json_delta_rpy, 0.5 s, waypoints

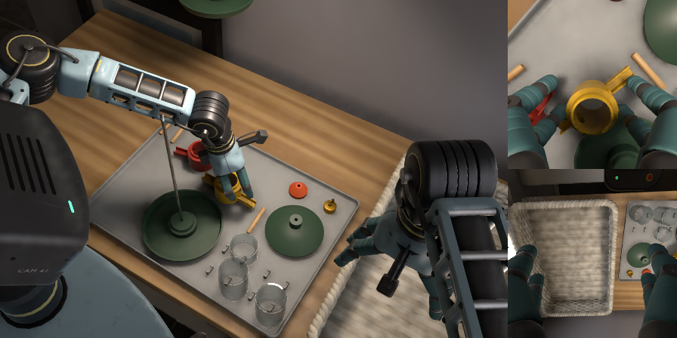R 338 -308 348, 0 0 -100, 0 100 0, 112, tips 19 -66 131, 19 66 131, -19 66 131, -19 -66 131. L 515 61 58, 15 -14 -98, -68 -74 0, 71, tips 19 43 131, 19 -44 131, -19 -35 132, -19 35 132. Base. Camera -5 -303 970, 50 31 -81, 54 -84 1

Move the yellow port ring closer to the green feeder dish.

{"right": {"position": {"x": 0.2, "y": -0.5, "z": -0.2}}, "left": {"position": {"x": 0.0, "y": -0.6, "z": -2.2}, "grip": 0.64, "thumb": {"thumb_x": 0.0, "thumb_y": 0.2, "thumb_z": 0.2}, "index": {"index_x": 0.0, "index_y": 0.2, "index_z": -0.3}, "middle": {"middle_x": 0.0, "middle_y": 16.3, "middle_z": -2.3}, "ring": {"ring_x": 0.0, "ring_y": -16.3, "ring_z": -2.2}}, "base": {"forward": 0.1, "left": 0.1, "turn_left": 0.0}}
